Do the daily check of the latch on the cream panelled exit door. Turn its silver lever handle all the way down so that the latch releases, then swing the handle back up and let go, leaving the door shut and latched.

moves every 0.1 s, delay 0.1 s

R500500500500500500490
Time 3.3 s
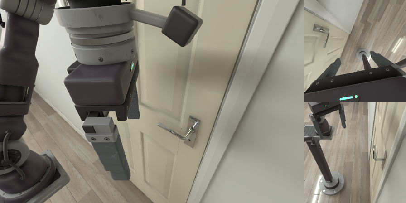C535 R488549292505600504495504400110e442497331

R502504508502503499500
R505509519505507499472
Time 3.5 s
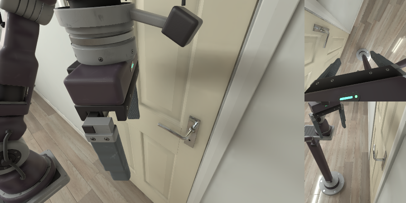C535 R489550293505600505493505400100e442497332

R508516532509511498500
R510521543512515497480
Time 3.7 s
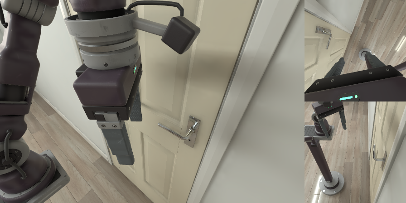C535 R490552297506599508489509401082e442497333

R513526551514518496500
R515529554514518496484
